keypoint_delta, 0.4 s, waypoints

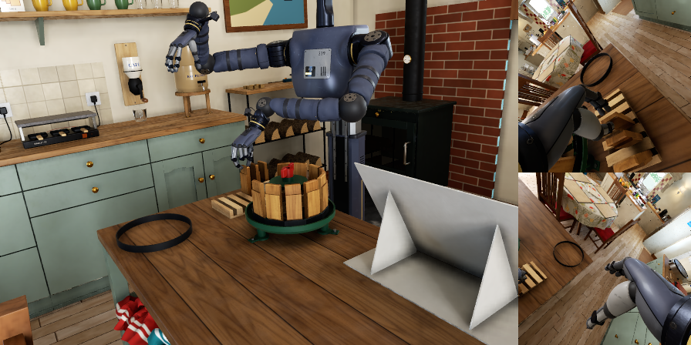R -272 66 1549, 0 100 0, -64 0 -77, 96, tips 15 -12 123, 21 106 124, 4 106 125, -13 107 122, -28 104 102. L -86 415 1417, 0 100 0, 83 0 56, 21, tips 15 -29 125, 24 -64 125, 6 -65 126, -10 -40 66, -21 -39 60. Base. Camera 560, -2 30 95, 100 7 0

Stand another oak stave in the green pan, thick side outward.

R500500500t500500500 L500512500503501503497501497t499501500i500500500m500500500r500500500l500500500 B500500500
